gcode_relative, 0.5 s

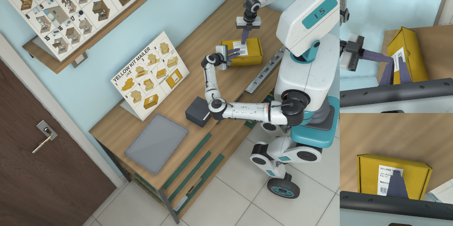R 402 -308 86, 13 6 -99, -91 -39 -14, 0. L 406 -198 110, -35 -83 -44, -22 53 -82, 14. Base. Camera 85 995 1400, 34 -45 -83, -90 -40 -15

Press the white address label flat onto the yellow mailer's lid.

T2 G91 G1 X7.4 Y-50.8 Z0.4 A11.8 B4.6 C0.9 S0.2
